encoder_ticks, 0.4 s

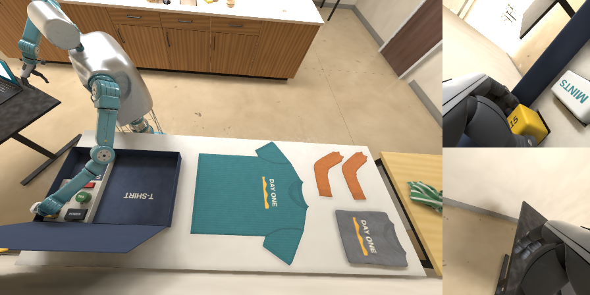R joints 2 111 -18 131 61 -30 49, 399 -368 208, 0 0 -100, 98 20 0, 68, tips 15 5 124, 21 88 126, 4 88 126. L joints 44 39 -11 48 77 -60 -72, 596 451 73, 23 0 -97, -75 63 -18, 38, tips 16 -19 124, 21 -71 126, 5 -71 125. Torso joints 343. Base. Camera 23 1054 1049, -34 -36 -87, -80 60 6
2072,3309,1841,3533,2741,1706,2609,68,15,5,124,21,88,126,4,88,126,2548,2493,1926,2600,2926,1360,1232,38,16,-19,124,21,-71,126,5,-71,125,343,0,0,2048

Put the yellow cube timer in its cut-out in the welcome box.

2073,3309,1841,3533,2742,1707,2609,68,15,5,124,21,88,126,4,88,126,2548,2491,1925,2595,2925,1360,1230,48,14,-7,124,21,-70,126,5,-70,125,343,0,0,2048
